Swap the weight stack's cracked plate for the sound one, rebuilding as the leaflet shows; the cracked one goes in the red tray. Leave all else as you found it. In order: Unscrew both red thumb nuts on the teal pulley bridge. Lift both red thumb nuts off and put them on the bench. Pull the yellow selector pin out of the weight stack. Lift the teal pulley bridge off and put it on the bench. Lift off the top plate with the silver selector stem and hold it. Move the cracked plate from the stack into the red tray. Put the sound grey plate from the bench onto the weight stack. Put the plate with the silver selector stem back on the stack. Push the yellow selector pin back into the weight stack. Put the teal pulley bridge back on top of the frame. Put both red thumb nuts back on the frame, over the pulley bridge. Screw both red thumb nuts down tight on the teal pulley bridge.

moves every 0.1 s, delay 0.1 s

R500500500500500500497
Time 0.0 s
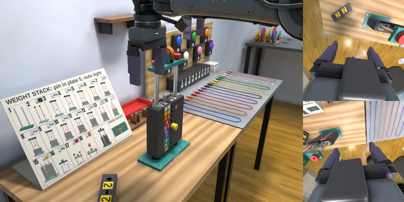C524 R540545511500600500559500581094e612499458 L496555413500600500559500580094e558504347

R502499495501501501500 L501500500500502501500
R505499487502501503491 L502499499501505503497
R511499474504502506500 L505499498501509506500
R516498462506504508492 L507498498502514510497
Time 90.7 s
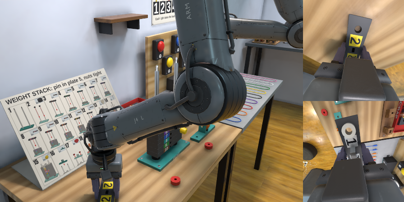C524 R543584511500600500419500559047e626535483 L465642402500600500600500504047e522540352

R500491501e501494502 L500495501e502495502
R500485501e500487502 L499488501e502488502
R500479501e500481501 L498480501e501481501
R499475500e500479502 L498475501e502478499
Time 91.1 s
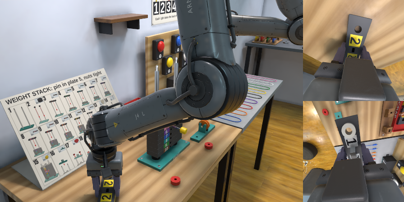C524 R544580511501600500419500559047e627533483 L466639402500600500600500504047e522538353

R499471500e501478504 L499468501e505477498
R499471501e501479504 L500468501e505477499
R499474501e500479502 L499474500e503478499
R499477500e500479501 L499478500e501479500
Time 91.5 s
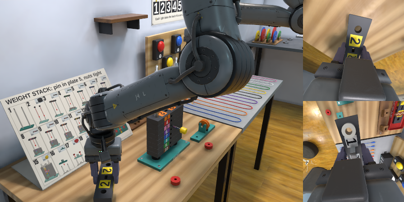C524 R543570511501600500419500559047e627523484 L466627402500600500600500504047e524528352

R500475500e501479502 L499476500e502479500
R500476501e501480502 L499477501e501479500
R499477501e500480502 L500477501e501479499
R499477500e500480501 L499477501e501479499
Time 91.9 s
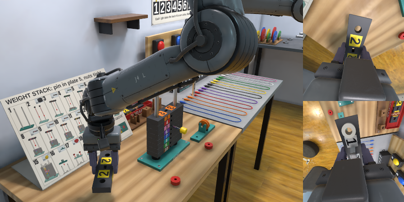C524 R544560511501600500419500559047e627514484 L466618402500600500600500504047e524519352

R499476500e500479501 L499477500e502479500
R500476500e501479502 L499477500e502479500
R500477501e500480501 L500478501e501479500
R499478501e500480501 L500478501e501479499
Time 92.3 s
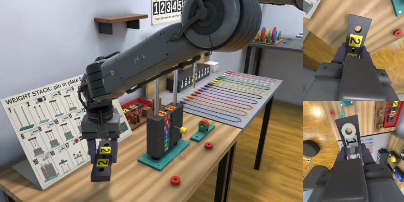C524 R543551511501600500419500559047e627505484 L465609402500600500600500504047e524510352

R499477500e500479501 L499477501e501479500
R499476500e501479501 L499477500e501479500
R500479501e500479499 L499480500e500480500
R500486501e500483498 L500486500e498483500
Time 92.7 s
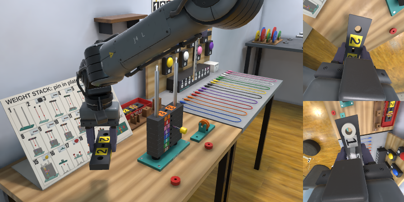C524 R543543511500600500419500559047e627496484 L465601402500600500600500504047e523501352

R500492500e499491498
Re500498500
L499496501
hold
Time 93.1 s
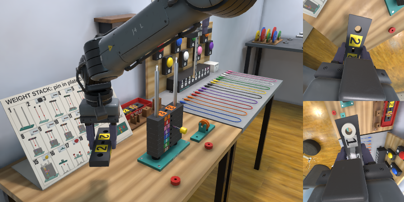C524 R544541511501600500419500559047e626492482 L466599402500600500600500504047e522497352

hold
L506493503500503500500
L514488506500508500500
L525482509500515500500
